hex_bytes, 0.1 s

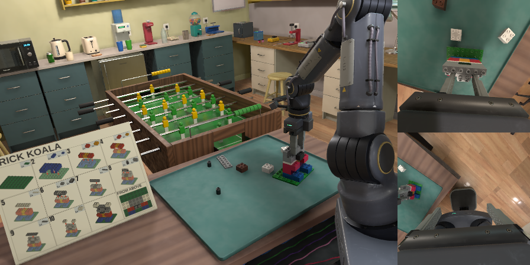R 643 263 869, 0 100 0, 96 0 -28, 110. L 287 530 969, 0 100 0, 68 0 73, 40. Base. Camera 642, -4 41 91, 100 10 0

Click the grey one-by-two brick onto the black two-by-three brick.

7FC8007FF800800800000800800800800800800A23800800800
